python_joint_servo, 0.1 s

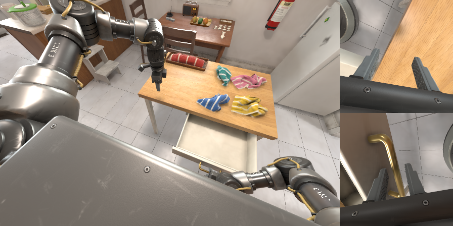R joints 46 22 -129 122 -35 -99 70, 254 -166 750, 57 0 -82, -82 0 -57, 32. L joints 102 32 -113 94 -72 5 75, 569 275 1000, 7 2 -100, 97 24 7, 60. Torso joints 808. Base. Camera 115 26 1490, 50 20 -84, 37 -93 0
right.servo_j([0.800, 0.389, -2.256, 2.130, -0.607, -1.736, 1.228])
right.gripper.move(0.032)
left.servo_j([1.772, 0.566, -1.970, 1.638, -1.256, 0.080, 1.306])
left.gripper.move(0.060)
torso.move(0.808)
base.move(0.000, 0.000, 0.000)

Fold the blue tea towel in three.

right.servo_j([0.787, 0.404, -2.240, 2.158, -0.596, -1.760, 1.198])
left.servo_j([1.772, 0.566, -1.970, 1.639, -1.256, 0.080, 1.306])
